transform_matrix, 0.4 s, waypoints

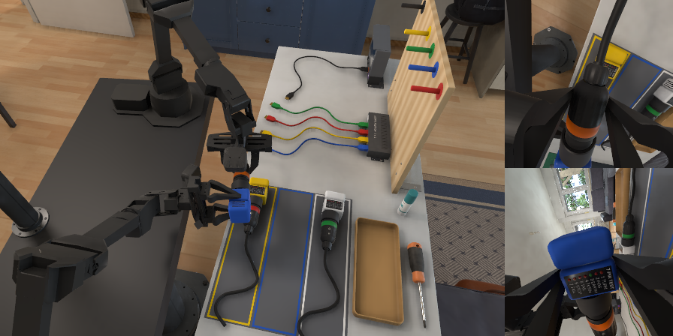R 326 34 154, 100 6 5, 5 -9 -99, 52. L 328 133 151, 4 -11 -99, 100 2 4, 37. Camera 399 -417 847, -5 63 -78, 100 8 0
right matrix: 0.056 0.053 0.997 0.326 -0.994 -0.094 0.060 0.034 0.097 -0.994 0.047 0.154; gripper: 0.052
left matrix: -0.017 0.999 0.044 0.328 0.994 0.021 -0.109 0.133 -0.110 0.042 -0.993 0.151; gripper: 0.037

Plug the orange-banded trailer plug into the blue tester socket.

right matrix: 0.052 0.063 0.997 0.326 -0.982 -0.178 0.062 0.039 0.182 -0.982 0.053 0.161; gripper: 0.042
left matrix: 0.013 0.999 0.053 0.331 0.993 -0.007 -0.114 0.131 -0.113 0.054 -0.992 0.154; gripper: 0.027
